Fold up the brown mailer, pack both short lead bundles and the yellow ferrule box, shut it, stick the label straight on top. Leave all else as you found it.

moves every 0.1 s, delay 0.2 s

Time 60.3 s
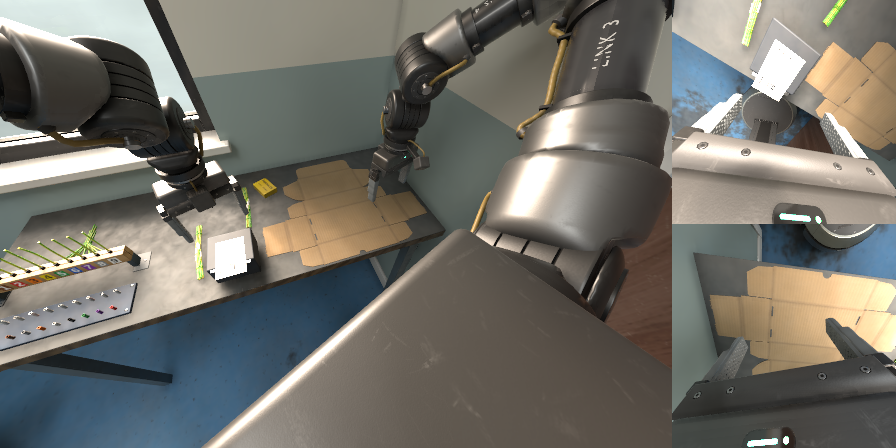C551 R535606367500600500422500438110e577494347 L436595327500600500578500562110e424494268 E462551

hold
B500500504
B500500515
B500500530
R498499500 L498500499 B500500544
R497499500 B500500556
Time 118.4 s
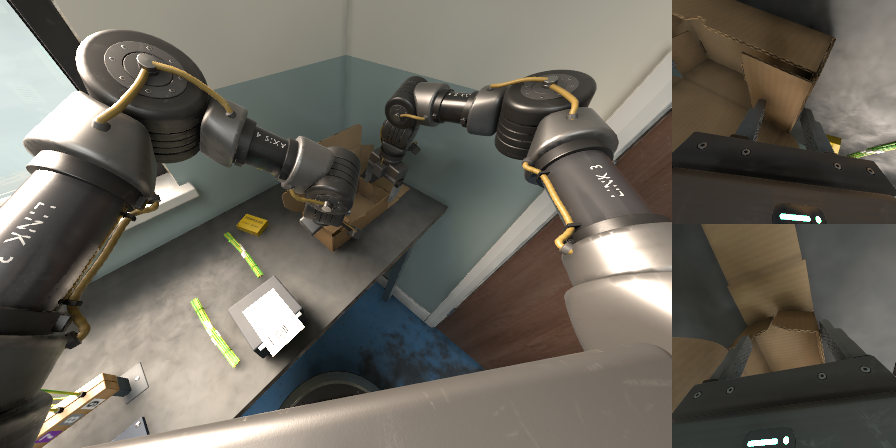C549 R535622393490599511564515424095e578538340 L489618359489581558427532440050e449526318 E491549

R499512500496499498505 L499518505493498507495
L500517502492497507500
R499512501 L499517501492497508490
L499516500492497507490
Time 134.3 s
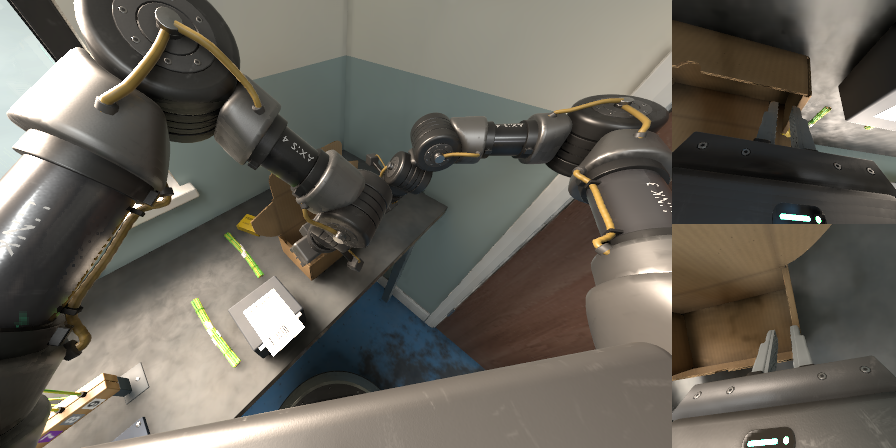C549 R519618366467587536572499569019e600544334 L481618331465587534429498430018e463515311 E491549

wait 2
R501503500 L501504501
R501493500 L501494501
R504484500 L501485498
R507478499498502500500e504481496 L496479492500500497505
R513483499494513501500 L477484482496500495500
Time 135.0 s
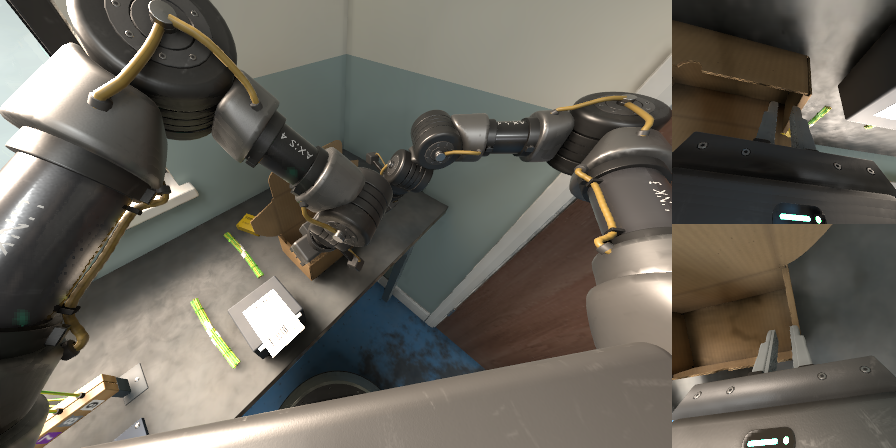C549 R519616365467588534572500570019e601541332 L481616329466588533428498430018e462512308 E491549

R517492500489524503504 L457493474492500491512
R518499502486531503500 L443500471489500489500e415490506
R518501502485532503506 L441502471488500488505e409494499
R519500501485532503500 L442502473487500489500e406499492
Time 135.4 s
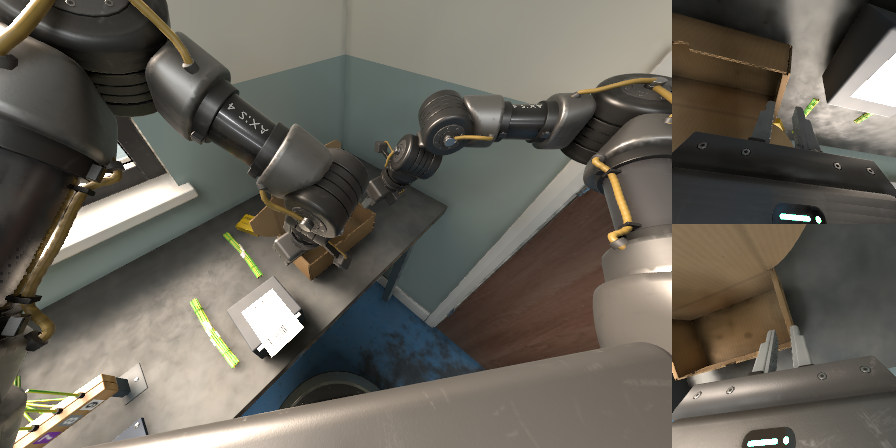C549 R524611365472591531585508552021e602537331 L470611322474593527428500430030e439507310 E491549

R520499499485532503500 L445503478488499489505
R519499499485532503500e500495499 L446508494489499490500
R518499500485532503504e502489497 L448513511490500491503
R518500501485532503500e504488496 L453516527492500493500
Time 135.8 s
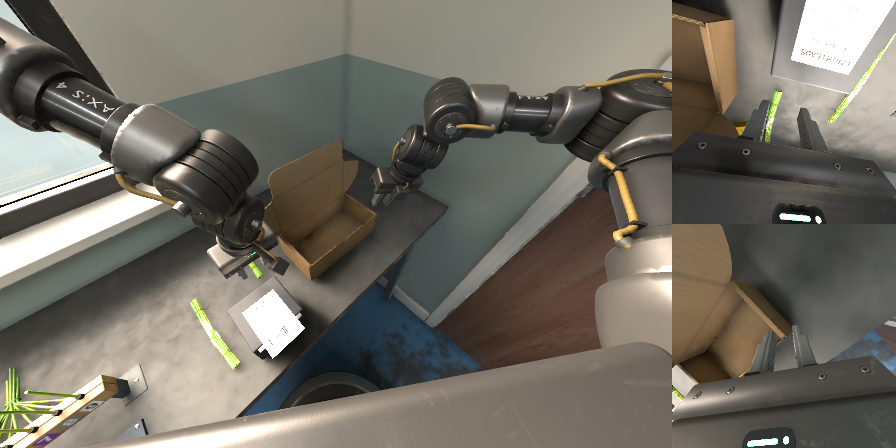C549 R532610365480595522598519508025e602535331 L448612313489599511428500430040e402509305 E491549

R518500500486531503500e503487496 L463516537494500494500
R516499499488526503500e502491497 L480514546496500496500
R512499500491519502500 L495511552498500498500
R507501500495510501500 L505508548
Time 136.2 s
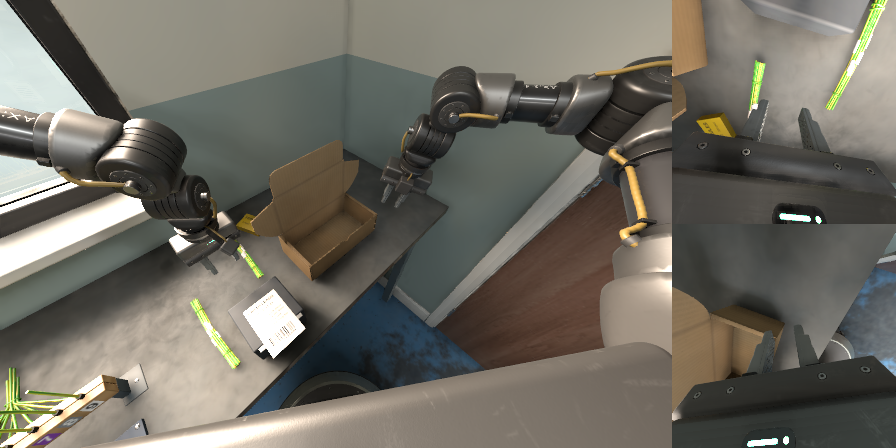C549 R540610365483598511590520462029e604530329 L431618324499600500428499430043e385518300 E491549

R503501500 L507505538
L506503521
L503501507
hold
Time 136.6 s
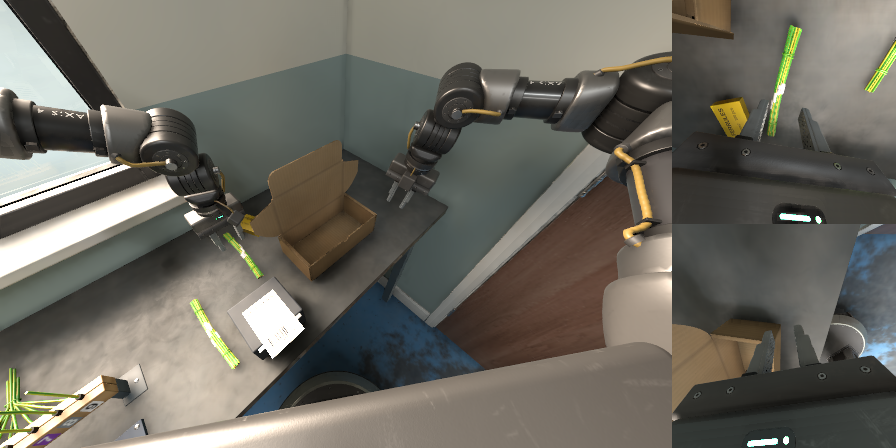C549 R542610365483598507584519449029e604530328 L431621341500600499428499430043e392522305 E491549

hold
hold
hold
hold
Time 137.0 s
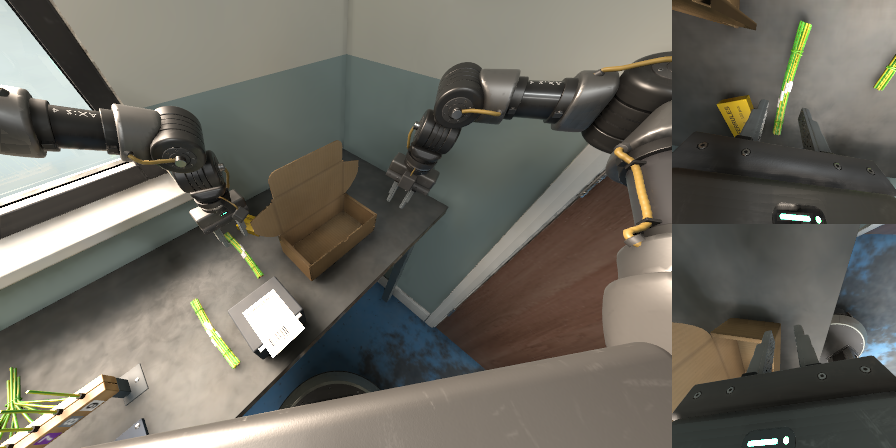C549 R542610365483598507584519450029e604530329 L432621342500600500428499430043e392522306 E491549

L500499499
L500499497
hold
R500500499
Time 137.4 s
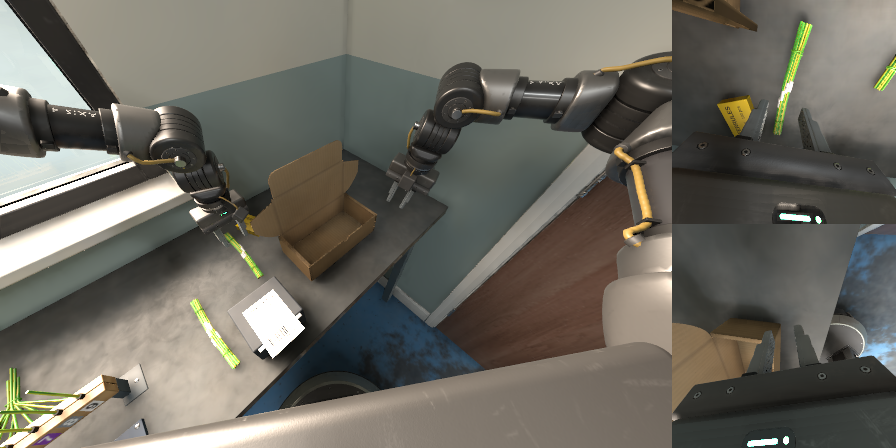C549 R542610365483598507584519450029e604531329 L432621342500600500428500430043e392522306 E491549

hold
hold
hold
L500513499500500500495
L500526498
